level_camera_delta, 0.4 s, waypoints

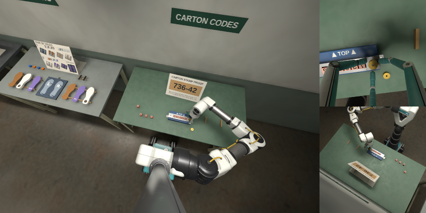R 281 1052 302, 0 100 0, 61 0 -79, 37, tips 0 -25 199, 22 12 200, -22 13 200. Base. Camera 1121, 0 93 38, 100 1 0

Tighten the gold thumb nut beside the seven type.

R500500500500373499499t500500500i500500500m501499500 B500500500
